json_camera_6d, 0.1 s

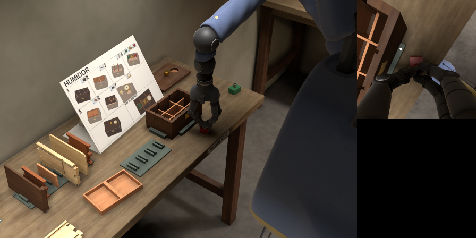R 101 12 1807, 3 79 61, 97 11 -20, 0, tips 0 -13 176, 15 14 178, -15 3 175. Base. Camera 1175, 0 -79 -62
{"arm": {"position": [0.101, 0.012, 1.807], "rotation": [0.226, -0.602, 0.766, 0.974, 0.113, -0.198], "gripper": 0.000, "thumb": [0.000, -0.013, 0.176], "index": [0.015, 0.014, 0.178], "middle": [-0.015, 0.003, 0.175]}, "base": [0.000, 0.000, 0.000]}

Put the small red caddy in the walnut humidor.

{"arm": {"position": [0.101, -0.001, 1.797], "rotation": [0.226, -0.603, 0.765, 0.974, 0.113, -0.198], "gripper": 0.000, "thumb": [0.000, -0.007, 0.173], "index": [0.015, 0.004, 0.174], "middle": [-0.015, 0.004, 0.175]}, "base": [0.000, 0.000, 0.000]}
